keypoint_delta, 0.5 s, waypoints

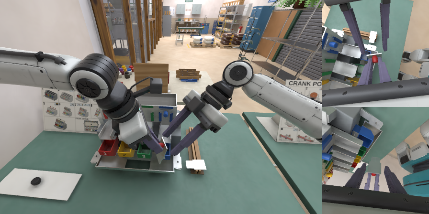R 32 322 244, -61 77 -20, 32 1 -95, 59. L -12 323 230, 37 92 12, 31 0 -95, 17. Base. Head 11 37. Camera 1375, 0 60 80, 100 0 0

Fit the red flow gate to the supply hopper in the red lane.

R626454436536530478597544517 L495479501499499510501499498 B500500500
